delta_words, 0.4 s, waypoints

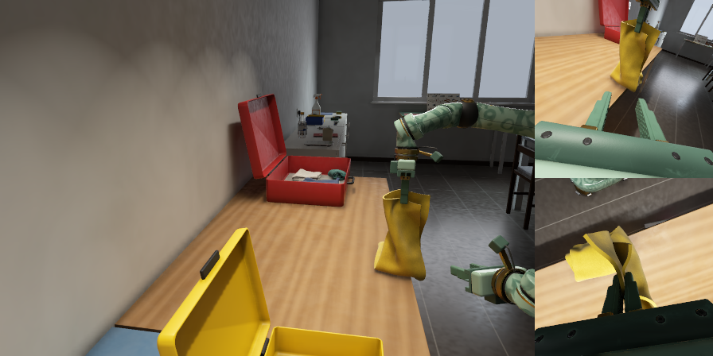R 404 390 1197, -3 99 -13, -31 -13 -94, 5. L 446 454 874, -19 25 95, 98 0 20, 39. Base. Camera 621, 0 26 97, 100 1 0

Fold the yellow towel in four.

R left 11 up 7 near 40 tipaway 6 ccw 1 tipright 2 close 2
